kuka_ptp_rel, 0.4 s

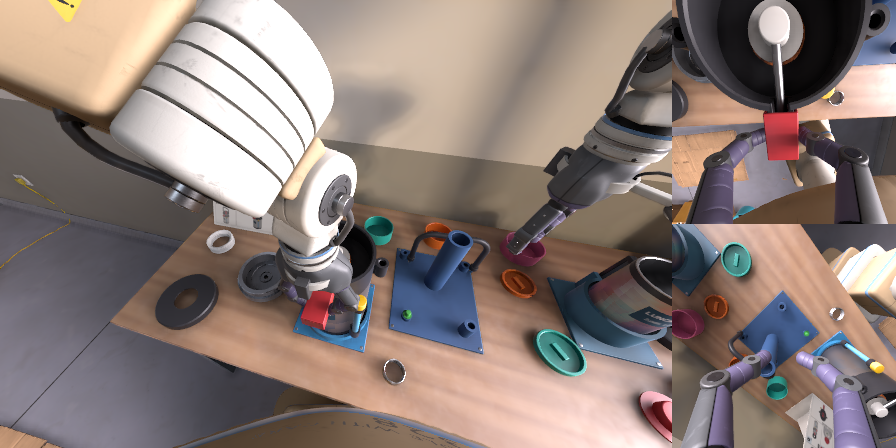R joints 151 39 -124 120 -74 41 44, 317 -290 329, 0 1 -100, -50 87 0, 28, tips 0 -23 146, 0 22 147. L joints 133 -4 -100 116 -59 29 -70, 248 26 253, 3 0 -100, -27 -96 0, 29, tips 0 21 144, 0 -24 146. Torso joints 485. Base. Camera 100 -1 594, 69 1 -73, 1 -100 0

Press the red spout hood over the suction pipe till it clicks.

R: PTP_REL {A1 -0.11, A2 -0.14, A3 -0.10, A4 -0.34, A5 -0.03, A6 0.03, A7 -0.26}
R: GRIP(28.4)
L: PTP_REL {A1 -0.73, A2 -0.28, A3 -0.48, A4 0.22, A5 0.20, A6 -1.08, A7 0.24}
L: GRIP(13.6)
L: SET_index({index_x 0.0, index_y -1.1, index_z 1.7})
